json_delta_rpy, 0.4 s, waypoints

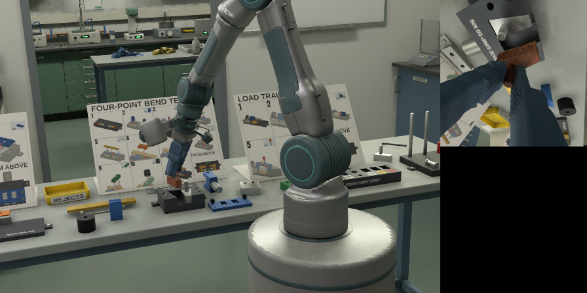R 428 272 114, 19 28 -94, -81 59 1, 11. Base. Camera -1154 523 637, 93 -23 -28, -25 -97 -4

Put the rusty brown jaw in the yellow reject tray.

{"arm": {"position": {"x": 91.1, "y": 130.5, "z": 13.4}, "rotation": {"roll": -0.6, "pitch": -0.2, "yaw": -4.6}, "grip": 0.00}, "base": {"forward": 0.1, "left": 0.1, "turn_left": 0.0}}
